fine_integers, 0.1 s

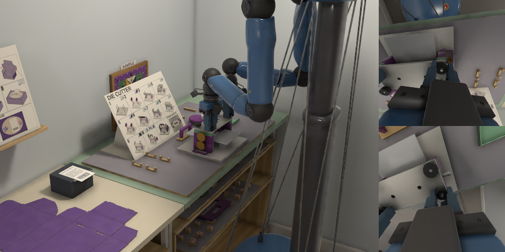R 319 -82 144, 0 0 -100, -16 -99 0, 26. L 319 88 142, 0 0 -100, 29 96 0, 26. Base. Camera -625 1845 1001, 47 -79 -39, -86 -52 1
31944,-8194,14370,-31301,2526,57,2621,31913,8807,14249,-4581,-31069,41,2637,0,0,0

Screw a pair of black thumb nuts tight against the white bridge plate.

31951,-8191,14351,-31354,2628,-17,4121,31921,8802,14244,-4685,-31053,46,4137,3,3,0
